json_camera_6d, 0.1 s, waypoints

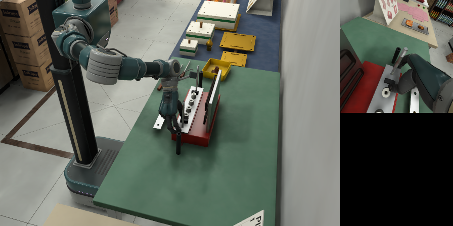R 39 43 1252, 34 75 57, -34 66 -67, 55, tips 15 12 125, 24 77 125, 7 86 126, -10 43 56, -22 42 51. Base. Camera 918, 1 -76 -65
{"arm": {"position": [0.039, 0.043, 1.252], "rotation": [0.876, -0.029, -0.481, -0.344, 0.662, -0.666], "gripper": 0.055, "thumb": [0.015, 0.012, 0.125], "index": [0.024, 0.077, 0.125], "middle": [0.007, 0.086, 0.126], "ring": [-0.010, 0.043, 0.056], "little": [-0.022, 0.042, 0.051]}, "base": [0.000, 0.000, 0.000]}

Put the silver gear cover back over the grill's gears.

{"arm": {"position": [0.038, 0.043, 1.253], "rotation": [0.876, -0.026, -0.481, -0.344, 0.664, -0.664], "gripper": 0.057, "thumb": [0.014, 0.011, 0.125], "index": [0.024, 0.081, 0.125], "middle": [0.007, 0.088, 0.126], "ring": [-0.011, 0.042, 0.056], "little": [-0.021, 0.041, 0.051]}, "base": [0.000, -0.001, -0.001]}
